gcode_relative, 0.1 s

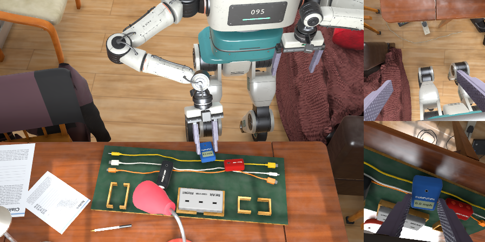R 503 -210 820, 58 4 -82, -11 99 -3, 53. L 300 120 986, 0 0 -100, 0 -100 0, 128. Base. Camera 1251 -366 2113, -56 5 -83, 9 100 0

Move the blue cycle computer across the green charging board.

T1 G91 G1 X4.5 Y-12.0 Z9.8 A-0.2 B0.1 C-0.7 S42.9
